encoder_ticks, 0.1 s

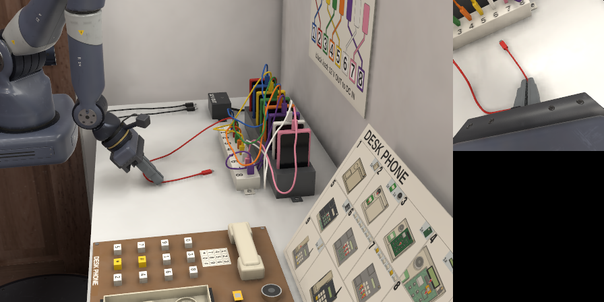R joints 43 54 129 -35 -40 -3, 363 -169 816, 61 -6 -79, -10 -100 0, 2. Torso joints 532. Base. Camera 312 -1496 1535, 14 88 -44, 99 -17 -1
2539,2659,3520,1647,1589,2016,2,532,0,0,2048

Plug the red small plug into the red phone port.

2538,2657,3519,1646,1591,2018,21,532,0,0,2048
